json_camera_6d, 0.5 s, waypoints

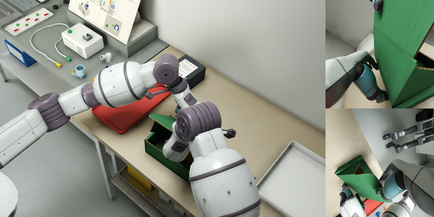R 43 80 1063, -3 -27 96, -46 86 22, 0, tips 22 46 152, 27 62 153, 9 56 78. L 108 67 1265, 9 56 82, -76 -50 43, 57, tips 21 -5 153, 21 -111 155, 9 -54 93. Base. Camera 1083, 0 -65 -76
{"right": {"position": [0.043, 0.080, 1.063], "rotation": [0.889, 0.432, 0.150, -0.456, 0.862, 0.222], "gripper": 0.000, "thumb": [0.022, 0.046, 0.152], "index": [0.027, 0.062, 0.153], "middle": [0.009, 0.056, 0.078]}, "left": {"position": [0.108, 0.067, 1.265], "rotation": [-0.647, 0.662, -0.377, -0.756, -0.496, 0.426], "gripper": 0.057, "thumb": [0.021, -0.005, 0.153], "index": [0.021, -0.111, 0.155], "middle": [0.009, -0.054, 0.093]}, "base": [0.000, 0.000, 0.000]}

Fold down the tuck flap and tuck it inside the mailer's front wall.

{"right": {"position": [0.045, 0.088, 1.074], "rotation": [0.968, 0.237, 0.085, -0.246, 0.818, 0.520], "gripper": 0.000, "thumb": [0.026, 0.071, 0.142], "index": [0.029, 0.041, 0.142], "middle": [0.009, 0.056, 0.078]}, "left": {"position": [0.105, 0.068, 1.268], "rotation": [-0.628, 0.673, -0.391, -0.773, -0.478, 0.417], "gripper": 0.058, "thumb": [0.021, -0.004, 0.153], "index": [0.021, -0.111, 0.155], "middle": [0.009, -0.054, 0.092]}, "base": [0.000, 0.000, 0.000]}
